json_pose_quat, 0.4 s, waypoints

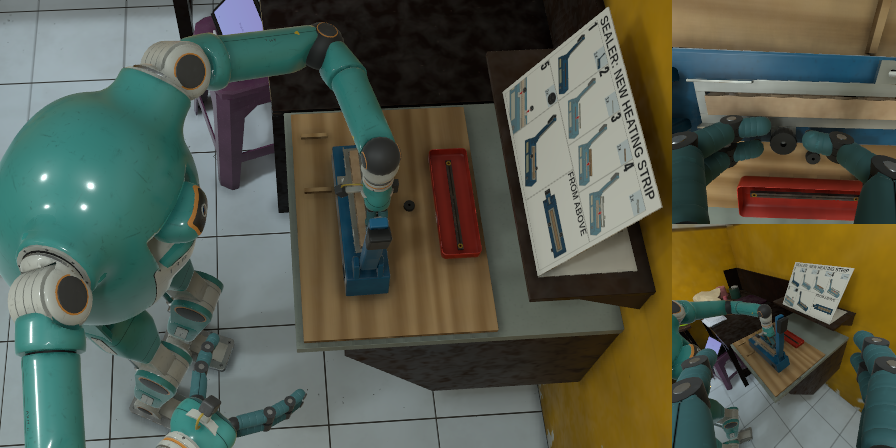R 412 -277 547, 24 93 -30, 97 -26 -4, 126, tips 0 -75 146, 12 74 147, -12 74 147. L 438 250 96, -1 0 -100, -41 91 0, 29, tips 0 24 129, 12 -19 130, -12 -25 131. Base. Camera 634 -633 1816, -14 43 -89, 94 34 2
{"right": {"position": [0.412, -0.277, 0.547], "rotation": [0.373, -0.645, -0.481, -0.462], "gripper": 0.126, "thumb": [0.000, -0.075, 0.146], "index": [0.012, 0.074, 0.147], "middle": [-0.012, 0.074, 0.147]}, "left": {"position": [0.438, 0.250, 0.096], "rotation": [0.002, 0.212, -0.977, -0.002], "gripper": 0.029, "thumb": [0.000, 0.024, 0.129], "index": [0.012, -0.019, 0.130], "middle": [-0.012, -0.025, 0.131]}, "base": [0.000, 0.000, 0.000]}

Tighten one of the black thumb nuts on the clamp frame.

{"left": {"position": [0.440, 0.251, 0.097], "gripper": 0.027, "thumb": [0.000, 0.023, 0.129], "index": [0.012, -0.021, 0.130], "middle": [-0.012, -0.022, 0.131]}}
